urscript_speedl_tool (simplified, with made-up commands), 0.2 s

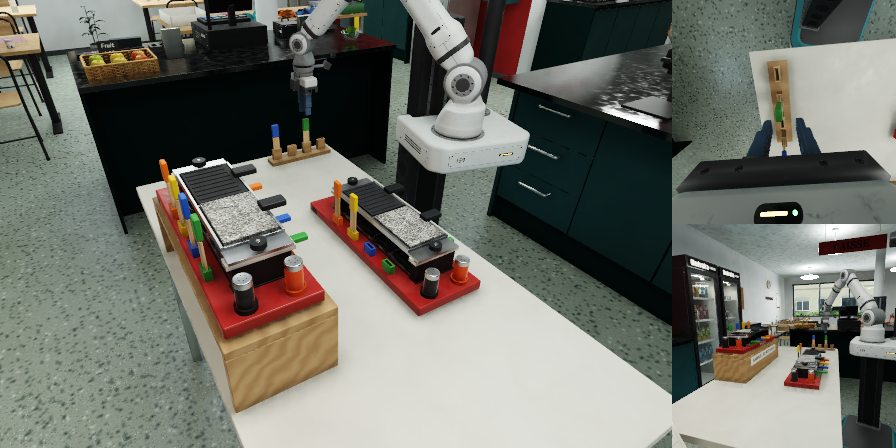R -110 538 1523, 0 100 -1, 51 -1 -86, 34. Base. Camera 719, 0 56 83, 100 0 0

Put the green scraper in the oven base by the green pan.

speedl(in_tool([0.003, -0.015, 0.001, 0.00, 0.00, 0.00]), a=5)
rq_move(177)
set_base([0.000, 0.000, 0.00])
